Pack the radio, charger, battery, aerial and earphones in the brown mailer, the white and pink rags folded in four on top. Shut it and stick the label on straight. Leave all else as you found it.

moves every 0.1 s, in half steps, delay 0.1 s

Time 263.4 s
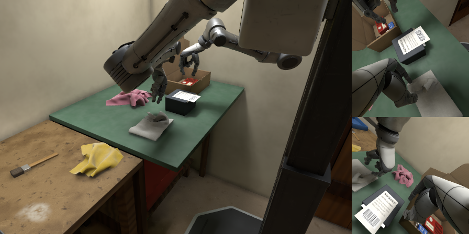C530 R520590523501600500406501534017t515528634i517574636m507547580r489543571e628562510 L484606483482587455471451418018t515473634i516425635m507453580r489457571e472548397

L477474466523482494500
L476474465523480494500
L476472465521480496500
L474472466521482496500
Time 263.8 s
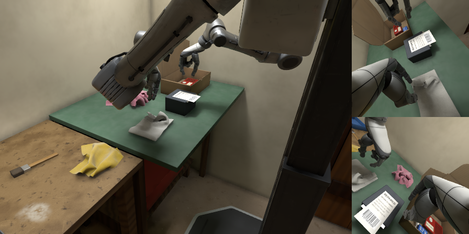C530 R520590523500600500406500534017t515528634i517574636m507547580r489543571e629562510 L479601476490594468482467407018t515473634i516425635m507453580r489457571e470551381

L477474466521482496500
L477476466521482496500
L479478468518484496500
L483480472516486496500
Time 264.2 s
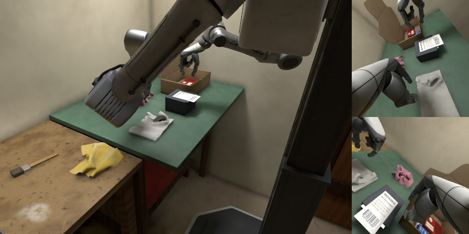C530 R520590523500600500406500534017t515528634i517574636m507547580r489543571e629562510 L474595470497599483494483402018t515473634i516425635m507453580r489457571e471554366

L487486479513490496500
L491490486508492497500
hold
L500498497
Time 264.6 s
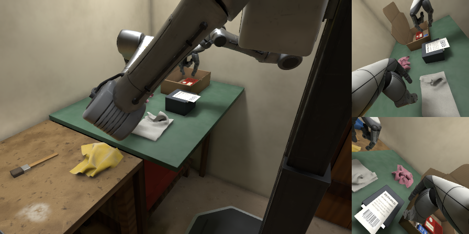C530 R520590523500600500406500534017t515528634i517574636m507547580r489543571e629562510 L471592467501600492501492400018t515473634i516425635m507453580r489457571e473555360

hold
hold
hold
L506504497501502501500t500503500i500498500
L511508500504504501500t499506500i500494500
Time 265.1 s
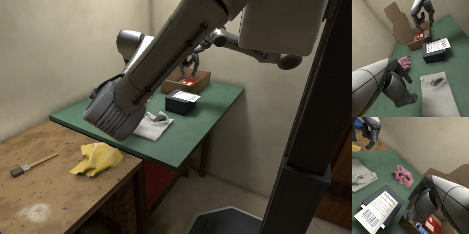C530 R520590523500600500406500534017t515528634i517574636m507547580r489543571e629562510 L471592467500600492501492400018t515473634i516425635m507453580r489457571e472555360

L518514504507504499500t499507500i500493500
L523518505510506499500
L527522507511508500500
L530524507511508500500
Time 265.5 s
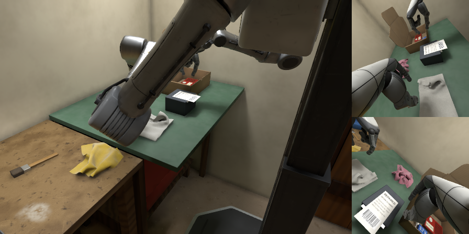C530 R520590523500600500406500534017t515528634i517574636m507547580r489543571e629562510 L476597469500600498496498400028t514480634i516418635m507453580r489457571e476558358

L533526507511510500500
L533526507513510498500
L531528508514510500500
L530530507514510500500
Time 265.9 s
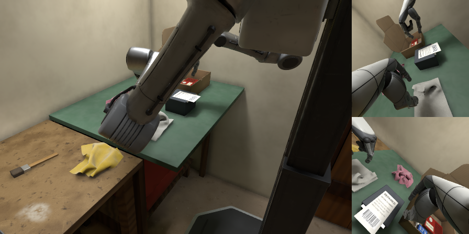C530 R520590523500600500406500534017t515528634i517574636m507547580r489543571e629562510 L483603471501600507488507401029t513480634i516418635m507453580r489457571e481561356

L527532504513508498500
L521534504510506499500
L514538503506504500500
L508540500
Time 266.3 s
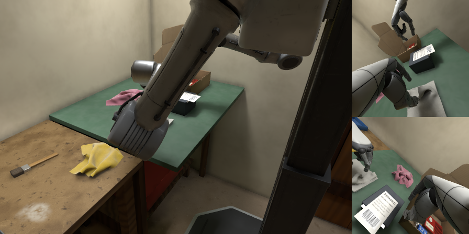C530 R520590523500600500406500534017t515528634i517574636m507547580r489543571e629562510 L488611473502599514484514402029t513480634i516418635m507453580r489457571e486564355

L506536500
L503530500
L500524497
L500516497
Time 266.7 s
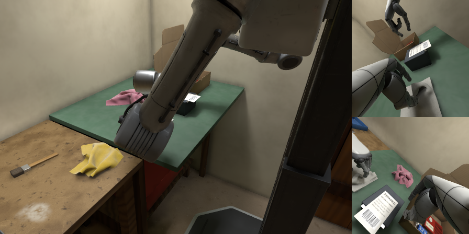C530 R520590523500600500406500534017t515528634i517574636m507547580r489543571e629562510 L488618473502599514483514402029t513480634i516418635m507453580r489457571e488565356

hold
hold
hold
Lt501496500i500503500
Lt501494500i500505500
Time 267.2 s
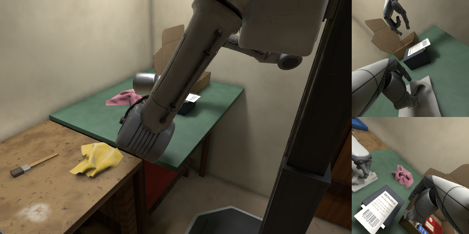C530 R520590523500600500406500534017t515528634i517574636m507547580r489543571e629562510 L488619473502599514484514402028t514480634i516419635m507453580r489457571e488566356

hold
Lt501496500i500505500
Lt501497500i500505500
Lt501497500i500505500
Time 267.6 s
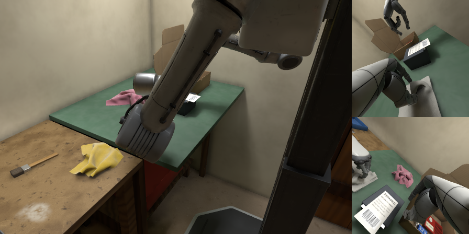C530 R520590523500600500406500534017t515528634i517574636m507547580r489543571e629562510 L488619473502599514484514402020t514474634i517424635m507453580r489457571e488566356

Lt501497500i500505500
Lt501497500i500505500
Lt501496500i500505500
Li500505500
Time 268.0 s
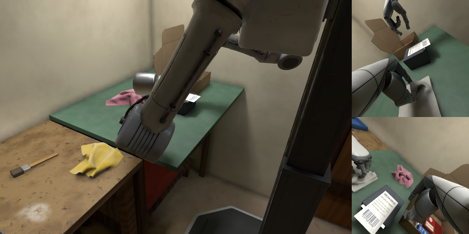C530 R520590523500600500406500534017t515528634i517574636m507547580r489543571e629562510 L488619473502599514484514402012t515470634i517431636m507453580r489457571e488566356

Lt500496500i500505500
Lt500497500i500505500
Lt501496500i501506500
Lt501496500i501506500
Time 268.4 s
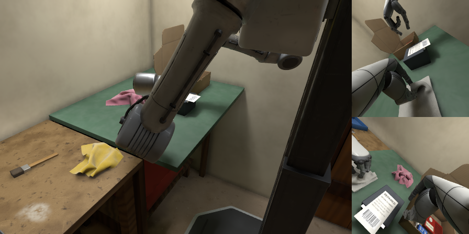C530 R520590523500600500406500534017t515528634i517574636m507547580r489543571e629562510 L488619473502599514484514402005t516466634i517437636m507453580r489457571e488566356

Li501506500
Lt501496501i501506500
Li501506499
Lt501496500i501506498
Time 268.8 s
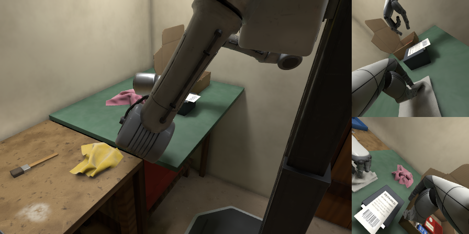C530 R520590523500600500406500534017t515528634i517574636m507547580r489543571e629562510 L488619473502599514484514402000t516462635i518443636m507453580r489457571e488566356

Lt501493499i500505498
Lt501493499
Li500503499
Lt501492498i501505499m500500499
Lt502482493i503517493m500500497r500499498
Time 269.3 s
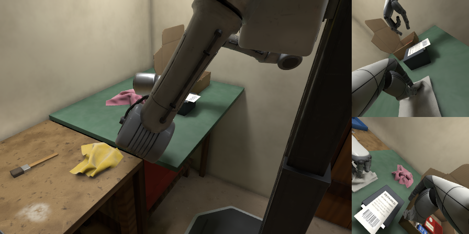C530 R520590523500600500406500534017t515528634i517574636m507547580r489543571e629562510 L488619473502599514484514402000t517460635i518443636m507453580r489457571e488566356

Lt503472488i505527488m500500496r500500497
Lt504469486i506530485r500500497
Lt504469486m500500497r500500497
Lt504469486m500500497r500500497
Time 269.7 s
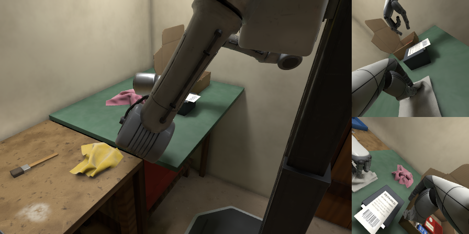C530 R520590523500600500406500534017t515528634i517574636m507547580r489543571e629562510 L488619473502599514484514402000t517460635i518445636m507452576r489456568e488566356

L503498497500502500500t504469486m500500497r500500497
L506496500500504500500t504469486m500500497r500499497
L507492504497508500500t504469486m500500497r500499497
L511488506497514500500t504469486m500500497r500499497
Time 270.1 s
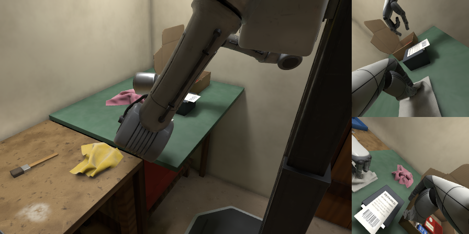C530 R520590523500600500406500534017t515528634i517574636m507547580r489543571e629562510 L489619474502599513480513403000t517460635i518445636m507452572r489456564e486565357

L513486507497516500500t504469486m500500497r500499497
L514484508497518500500t504469486m500500497
L517484508496522501500t504469486m500499497r500499498
L518486510496522501500t504469486r500499499
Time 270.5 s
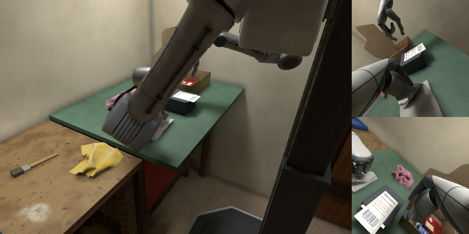C530 R520590523500600500406500534017t515528634i517574636m507547580r489543571e629562510 L492616476503599511469511406000t517460635i518445636m507452569r489455561e481562360

L518490510496522499500t504469486
L518494510500524497500t504469486
L517498508503524497500t504469486
L518500507503524497500t504469486
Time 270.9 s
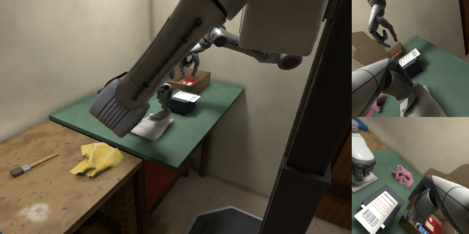C530 R520590523500600500406500534017t515528634i517574636m507547580r489543571e629562510 L496615478505599509451510414000t517459635i518445636m507451568r489454560e472555367

L518504507503524497500t504469486
L516506507503524497500t504469486
L514508506503524497500t504469486
L513508504503524497500t504469486
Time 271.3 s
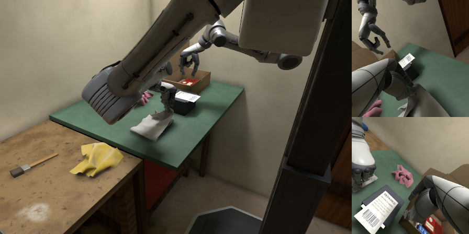C530 R520590523500600500406500534017t515528634i517574636m507547580r489543571e629562510 L499616480508599509437512423000t517459635i518445636m507451568r489454560e469552372

L513512501504522496500t504469486
L510516501506518494500t504469486
L507520499506514494500t504469486
L504518496504512496500t504469486
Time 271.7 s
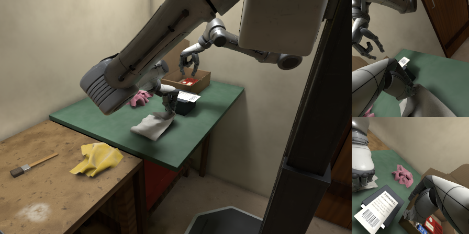C530 R520590523500600500406500534017t515528634i517574636m507547580r489543571e629562510 L502620481513598512426518435000t517459635i518445636m507451568r489454560e467549378

L501514496501508496500t504469486
L501508496501506496500t504469486
L500504497t504469486
Lt504469486
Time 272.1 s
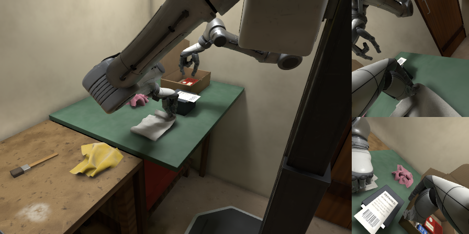C530 R520590523500600500406500534017t515528634i517574636m507547580r489543571e629562510 L502623481516598513424521439000t517459635i518445636m507451568r489454560e467549380

Lt504469486
Lt504469486
Lt504469486
Lt504469486
Lt504469486
Lt504469486
Lt504469486
Lt504469486
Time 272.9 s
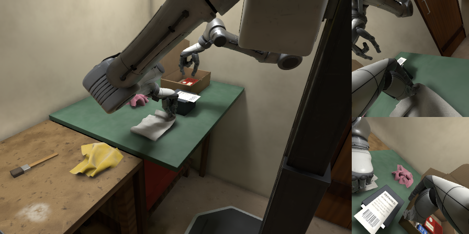C530 R520590523500600500406500534017t515528634i517574636m507547580r489543571e629562510 L502623481516598512424521439000t517459635i518445636m507451568r489454560e467549380

Lt504469486
Lt504469486
L499500499t504469486
L489502503503492500500t504469486
L483504506503488500500t504469486
L490502501501492501500t504469486
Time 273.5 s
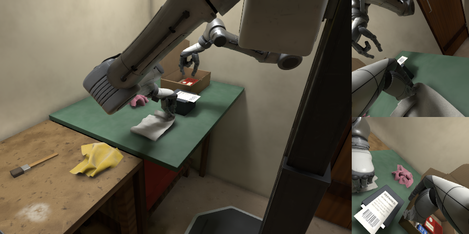C530 R520590523500600500406500534017t515528634i517574636m507547580r489543571e629562510 L500623482516598514426521436000t517459635i518445636m507451568r489454560e467550379

Lt504469486
Lt504469486
Lt504469486
Lt504469487
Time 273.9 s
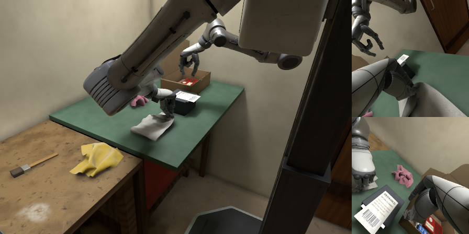C530 R520590523500600500406500534017t515528634i517574636m507547580r489543571e629562510 L500624482515598514427521435000t517459635i518445636m507451568r489454560e468550379

Lt502478491i504520491m500501502r500501502
Lt500497497i501499498m500501506r500502506
Lt498512499i499484500m499501511r500503508
Lt497515500i498480500r500503508
Lt497517501i498480500m500502505r500501506
Lt499507500i499492500m500500502
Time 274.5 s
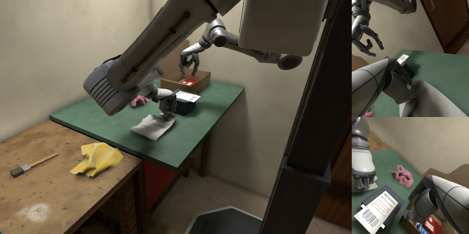C530 R520590523500600500406500534017t515528634i517574636m507547580r489543571e629562510 L500624482515598514427521435013t515470634i517429636m506453578r489457569e468550378

Li500499500m500500502
Lt500499500
hold
hold
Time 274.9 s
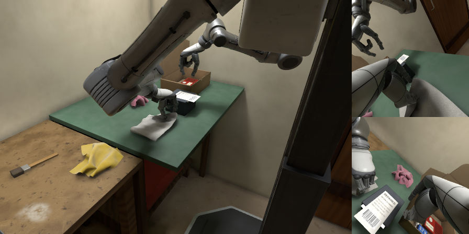C530 R520590523500600500406500534017t515528634i517574636m507547580r489543571e629562510 L500624482515598514427521435019t515474634i517424636m507453580r489457571e468550378

L500488497500496500500
L499478499499494501500
L497466497499490501500
L496454496499486501500
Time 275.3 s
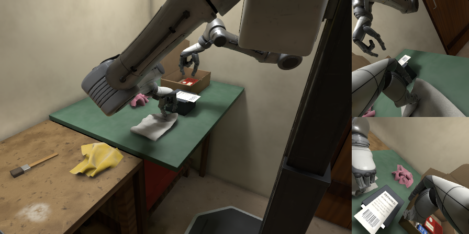C530 R520590523500600500406500534017t515528634i517574636m507547580r489543571e629562510 L499619482514598514430520431019t515474634i517425636m507453580r489457571e467549376

L489448492497484503500
L480446486496484501500
L477458483496478501500
L473472482494472503500
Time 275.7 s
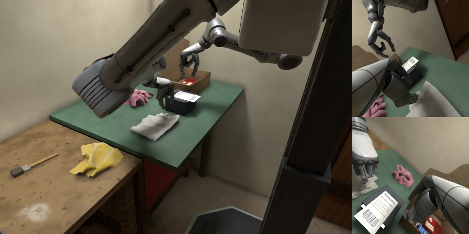C530 R520590523500600500406500534017t515528634i517574636m507547580r489543571e629562510 L495609480510599513441517421019t515474634i517425636m507453580r489457571e465548369

L469478478493468501500
L460478475493468501500
L457478472494468503500
L456476473494468503500
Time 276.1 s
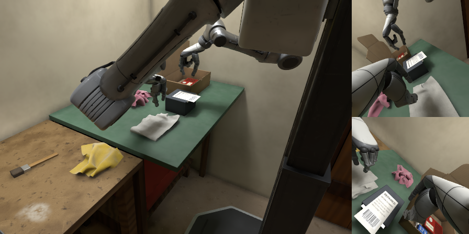C530 R520590523500600500406500534017t515528634i517574636m507547580r489543571e629562510 L488605476507599510459512410019t515474634i517425636m507453580r489457571e466550363

L457478472494468503500
L456478471494468503500
L456476471493470501500
L456476473493470501500
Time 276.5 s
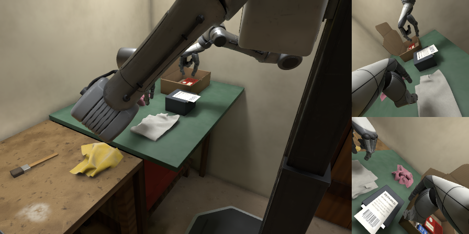C530 R520590523500600500406500534017t515528634i517574636m507547580r489543571e629562510 L476599469504600506485507401019t515474634i517425636m507453580r489457571e470552354

L455476475494468503500
L456478473494468503500
L463480475494472503500
L467482479494476503500
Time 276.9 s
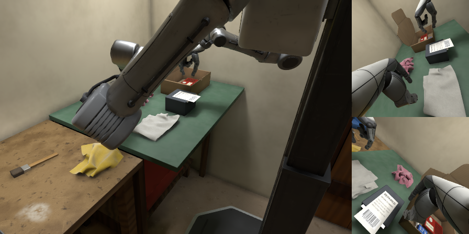C530 R520590523500600500406500534017t515528634i517574636m507547580r489543571e629562510 L466594463501600503508502400019t515474634i517425636m507453580r489457571e472553350

L476486485496482501500
L483490489496488501500
hold
hold
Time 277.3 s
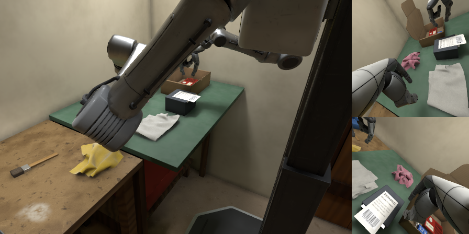C530 R520590523500600500406500534017t515528634i517574636m507547580r489543571e629562510 L462592461501600500518500402019t515474634i517425636m507453580r489457571e472553349

hold
hold
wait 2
R507502499 L504506496500504500500
R513504501500502500500 L508512494500510500500
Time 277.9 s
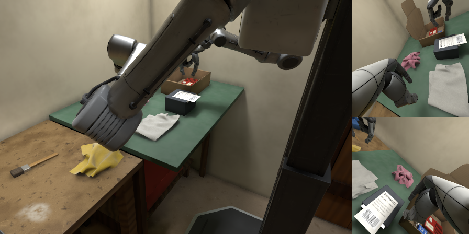C530 R521590523500600500406500534017t515528634i517574636m507547580r489543571e629562510 L462593461500600500517500401019t515474634i517425636m507453580r489457571e472553349

R520508503500504500500 L513520493503516500500
R525512505500504500500 L518528493503522500500
R530514507500504500500 L521536490500528500500
R535516507500506500500 L523540489500530500500
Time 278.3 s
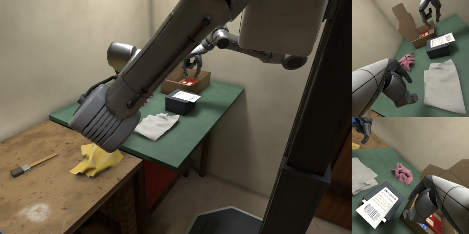C530 R526593524500600500407500537017t515528634i517574636m507547580r489543571e635561507 L466599459500600500500500400019t515474634i517425636m507453580r489457571e471551347

R535518507500506500500 L524540490503532500500
R535518507500506500500 L523540489503532500500
R534518508500506500500 L523540489501532499500
R537518508500508500500 L524540490501532499500
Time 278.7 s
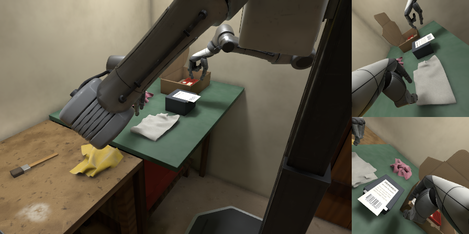C530 R533597526500600499409500541017t515528634i517574636m507547580r489543571e642559503 L471609457500600501476501403019t515474634i517425636m507453580r489457571e467548346

R537518508 L520536491501532499500
R534518508501506501500 L517534491501530499500
R534518508500508500500 L516538493501522499500
R535516507500506500500 L513542493501512499500
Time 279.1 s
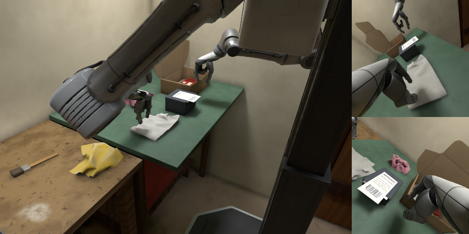C530 R541601528500600499411500546017t515528634i517574636m507547580r489543571e649557497 L475617456501600502456503410019t515474634i517425636m507453580r489457571e464545349

R533514507500506500500 L507542496
R528514505 L506538497
R520510503501504499500 L503530500
R514506503 L501520499
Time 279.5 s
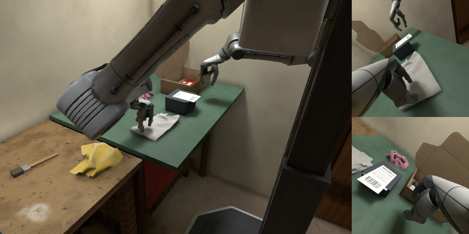C530 R547604530500600499413501549017t515528634i517574636m507547580r489543571e653555494 L476626456502600503454503411019t515474634i517425636m507453580r489457571e466548351

R508502500 L500510497
hold
hold
hold
hold
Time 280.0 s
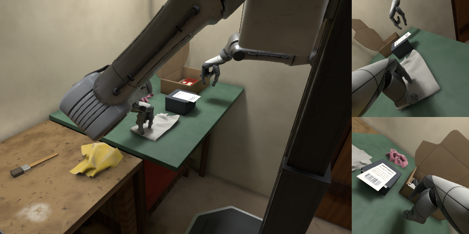C530 R548605530500600500413501549017t515528634i517574636m507547580r489543571e654555493 L476627456502600503454503411019t515474634i517425636m507453580r489457571e466548351

L501500499
L501502499
L501504499
hold
L501502499t500499500
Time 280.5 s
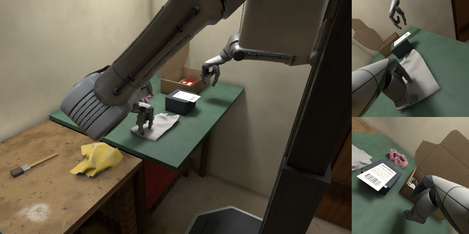C530 R548605530500600500413501549017t515528634i517574636m507547580r489543571e654555493 L476628456501600503454503411019t515474634i517425636m507453580r489457571e467549351

L501502499
L501502499
L501504499
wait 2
L501502499t501496500i500504500
Lt501495500i500505500
Li500505500
